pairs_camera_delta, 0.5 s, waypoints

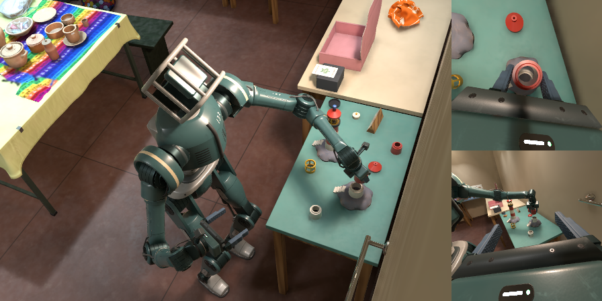R 24 234 1511, 79 -49 38, 60 48 -64, 110. L 551 99 1876, 47 37 80, 51 62 -59, 54. Base. Camera 1713, -13 -63 -77

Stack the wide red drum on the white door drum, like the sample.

R: position x=+0 y=+0 z=+0 | L: position x=-30 y=+38 z=+2 rotation rx=-1.0 ry=-3.9 rz=-4.7 grip=-8 | base forward=+0 left=+0 turn_left=+0.0
